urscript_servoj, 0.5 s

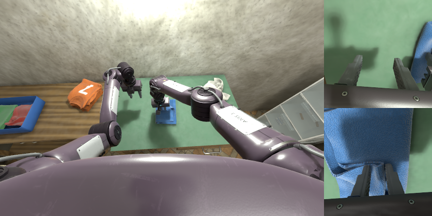R joints 62 -12 -100 26 -64 -19 128, 543 -4 36, 10 -14 -98, 0 99 -14, 24. L joints 34 -5 12 59 -60 -98 -128, 578 169 138, -4 -7 -100, -1 -100 7, 52. Torso joints 845. Base. Head 0 60. Camera 124 1 779, 50 0 -87, 0 -100 0
servoj([1.0802, -0.2121, -1.7473, 0.4501, -1.1109, -0.3272, 2.2339]) # right
rq_move(199) # right
servoj([0.5902, -0.0824, 0.2136, 1.0289, -1.0520, -1.7135, -2.2318]) # left
rq_move(135) # left
set_torso([0.845])
set_base([0.000, 0.000, 0.0000])
set_head([-0.0011, 1.0481])

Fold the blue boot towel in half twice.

servoj([1.0830, -0.1805, -1.7445, 0.4997, -1.1091, -0.3360, 2.2474]) # right
rq_move(243) # right
set_base([0.000, 0.000, 0.0004])
set_head([0.0005, 1.0474])
